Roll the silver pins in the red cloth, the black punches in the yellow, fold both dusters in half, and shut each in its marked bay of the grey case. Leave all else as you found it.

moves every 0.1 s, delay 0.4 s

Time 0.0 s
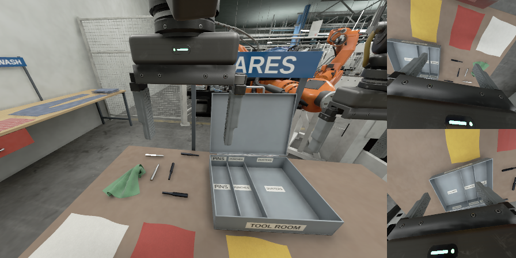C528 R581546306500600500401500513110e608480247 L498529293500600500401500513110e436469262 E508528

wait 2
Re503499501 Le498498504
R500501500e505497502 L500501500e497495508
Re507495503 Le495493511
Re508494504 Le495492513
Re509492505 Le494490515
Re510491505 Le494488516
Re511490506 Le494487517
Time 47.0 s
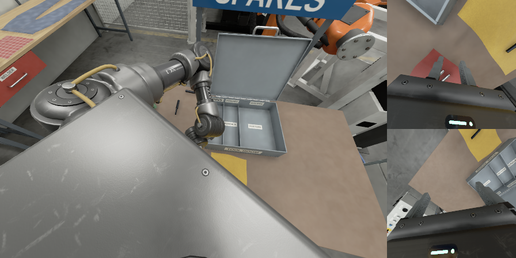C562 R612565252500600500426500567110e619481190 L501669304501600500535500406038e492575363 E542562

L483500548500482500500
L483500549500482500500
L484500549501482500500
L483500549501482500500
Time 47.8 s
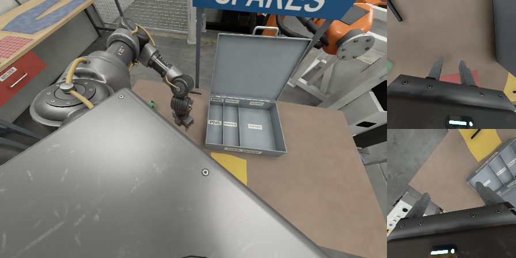C562 R612565252500600500426500567110e619481190 L486670346500600501578500437038e440565372 E542562

L484501548501483500500e487496497
L486505544501484500500e496499499
L489510541501486500500
L494515534500490500500
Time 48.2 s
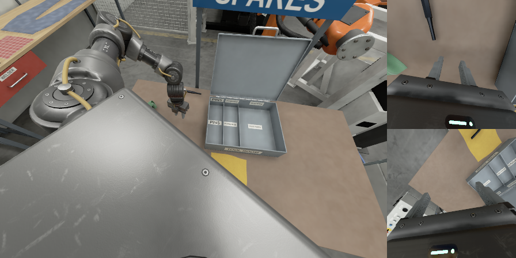C562 R612565252500600500426500567110e619481190 L478670367500600500592500461038e430561370 E542562

L498517528500493500500
L499512516
L500505506501499500500
hold
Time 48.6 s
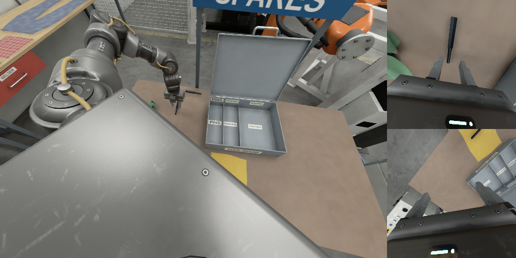C562 R612565252500600500426500567110e619481190 L473673385500600500598500482038e431563370 E542562

hold
hold
hold
L501511500500500500496
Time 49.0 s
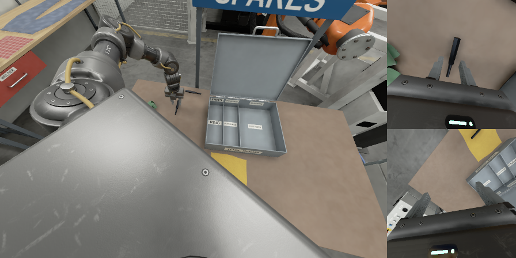C562 R612565252500600500426500567110e619481190 L473678391500600500599500486038e433565370 E542562

L501521500
L501519500
L501510500
L500506500
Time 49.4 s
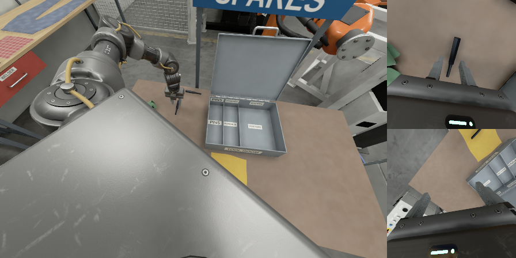C562 R612565252500600500426500567110e619481190 L473678391500600501599500486038e434566370 E542562

L499505500
hold
hold
hold
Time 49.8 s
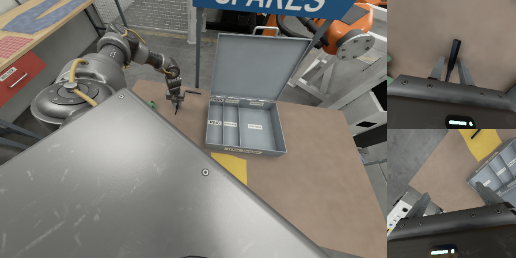C562 R612565252500600500426500567110e619481190 L473685391500600500599500486034e436570370 E542562

L500500500499501500495
hold
L501500500500500500495
L500500500500500500500
L500500499500500500495
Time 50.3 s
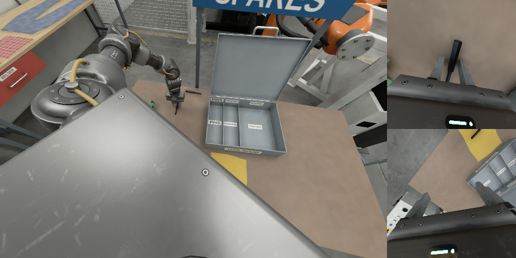C562 R612565252500600500426500567110e619481190 L473686391500600500599500486034e437570370 E542562

hold
L500500500500500500495
hold
L500497499500500500495
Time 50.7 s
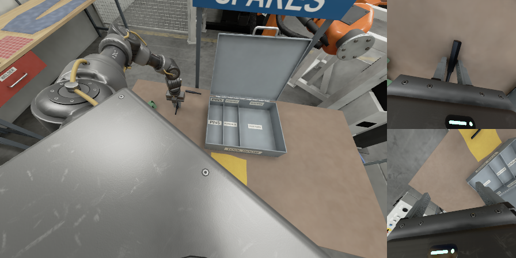C562 R612565252500600500426500567110e619481190 L473686391500600500599500485020e437570370 E542562

L501486496500501500500
L503475492500502500495
L505471486500504500500
L507473478500507500500
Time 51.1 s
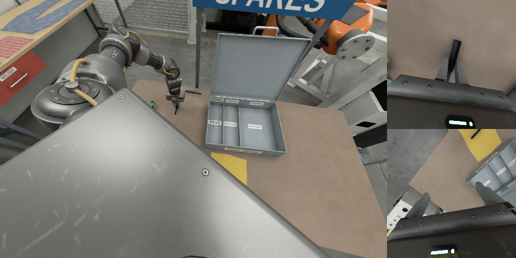C562 R612565252500600500426500567110e619481190 L473686391500600500599500485016e437570370 E542562

L510483470500512500500e497490501
L513492463500516500504e504494502
L514498458500518500500
L514499457499518500500
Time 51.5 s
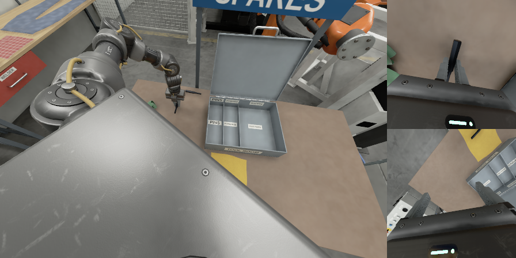C562 R612565252500600500426500567110e619481190 L474676386500600500598500481016e432564370 E542562

L515498455499518500500
L515498455500518500500
L514498457500518500500
L514499457499518500500
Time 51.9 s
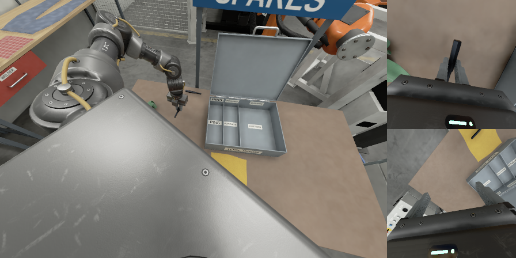C562 R612565252500600500426500567110e619481190 L480673371500600500591500459016e434562371 E542562

L515499457499518500500e529507503
L515499456500518500500e536508502
L514498457500517500500
L514498456500518500500
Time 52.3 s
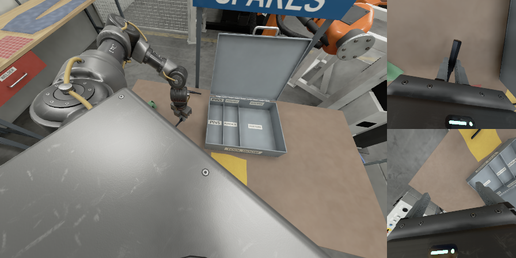C562 R612565252500600500426500567110e619481190 L486672352500600500577500436016e442565372 E542562

L514498457500518500500
L515498457499518500500
L515498456499518500500
L515498456500518500500e562513482
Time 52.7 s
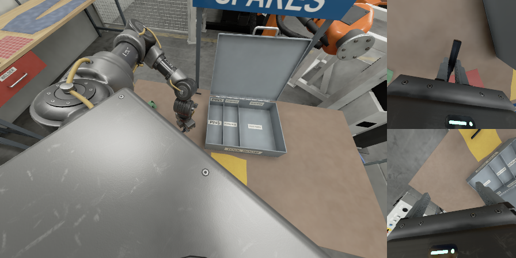C562 R612565252500600500426500567110e619481190 L492672334500600500558500419016e458570372 E542562

L516499457500518500500
L518499460500517501500
L524500461500515501500
L530501463500513500500
